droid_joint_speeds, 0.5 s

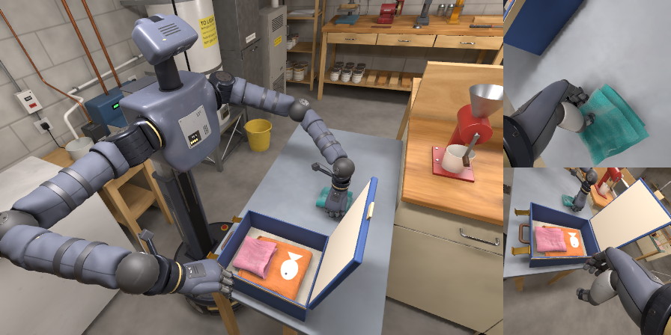R joints 107 87 -111 106 116 -58 -46, 450 -373 232, 0 0 -100, 54 84 0, 41, tips 15 19 124, 21 75 125, 4 75 125, -13 75 122, -27 77 109. L joints 69 28 -89 64 81 -71 -54, 581 207 22, 0 53 -85, 1 85 53, 15, tips 16 -34 123, 21 -64 125, 4 -65 124, -13 -62 122, -28 -64 109. Torso joints 742. Base. Camera 737 -539 854, -46 62 -64, 84 53 -9

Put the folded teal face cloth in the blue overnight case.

[0.00, 0.01, 0.00, 0.00, 0.00, 0.00, 0.00, 0.57, 0.000, 0.000, 0.000, 0.000, 0.000, 0.000, 0.000, 0.000, 0.000, 0.000, 0.000, 0.000, 0.000, 0.000, 0.000, 0.02, 0.02, 0.01, 0.05, 0.00, -0.03, 0.03, 1.00, 0.000, 0.000, 0.000, 0.000, 0.003, 0.000, 0.000, 0.002, 0.000, 0.000, 0.002, 0.000, 0.000, 0.000, 0.000, 0.000, 0.000, 0.000, 0.000]
